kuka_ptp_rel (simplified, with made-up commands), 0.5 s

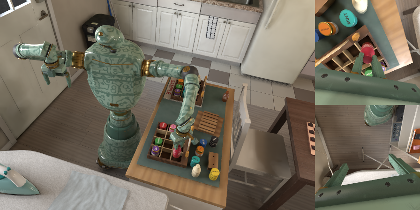R joints 135 56 -89 118 -107 139 -165, 331 -245 337, 0 0 -100, 0 100 0, 110. L joints -43 131 28 76 149 -85 -113, 515 455 154, 0 -2 -100, 59 -81 2, 23. Torso joints 361. Base. Camera 1227 354 1149, -71 -3 -70, -11 99 6

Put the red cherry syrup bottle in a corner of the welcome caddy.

L: PTP_REL {A1 -1.88, A2 -0.30, A3 -0.19, A4 0.09, A5 -1.99, A6 2.00, A7 -0.56}
L: GRIP(18.8)
